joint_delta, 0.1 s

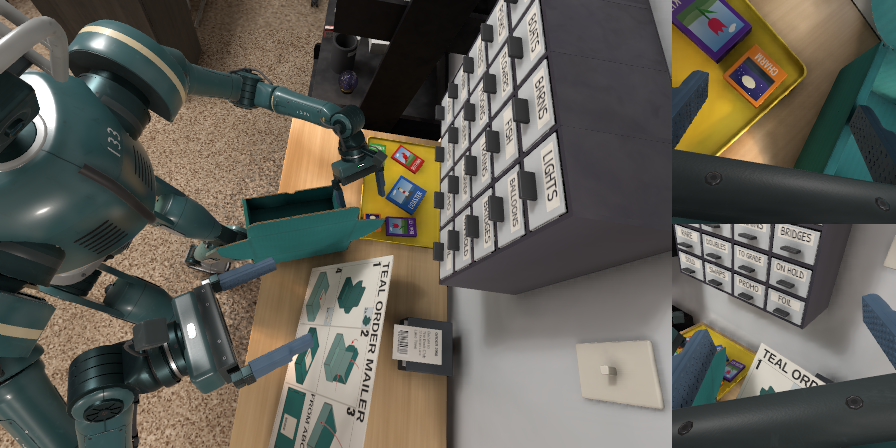R joints 50 37 -19 139 -129 67 7, 440 -87 460, 74 67 -7, 65 -67 36, 110. L joints 18 40 -10 101 -115 75 -25, 516 262 93, 44 -48 -76, -68 -73 6, 106. Torso joints 331. Base. Camera 477 -143 917, -1 36 -93, 95 29 10

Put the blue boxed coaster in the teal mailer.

R501499499499499500500500 L542489489410458484530502
